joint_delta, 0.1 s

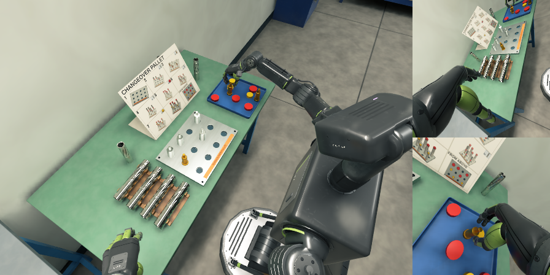R joints 38 55 -18 65 57 -62 -5, 561 -542 91, 0 -1 -100, 99 -11 0, 32, tips 15 24 125, 24 71 125, 6 71 125, -10 40 66, -22 39 59. L joints 101 91 -72 107 115 -83 -23, 371 386 338, 0 -1 -100, -71 71 -1, 96, tips 15 12 123, 21 -106 124, 4 -106 125, -13 -107 122, -28 -104 102. Torso joints 447. Base. Camera 194 352 977, 28 -48 -83, -86 -50 0

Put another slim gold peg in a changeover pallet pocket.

R483485500477499531485492t500505500i500495500m500495500r500500499l500500500 B500500500
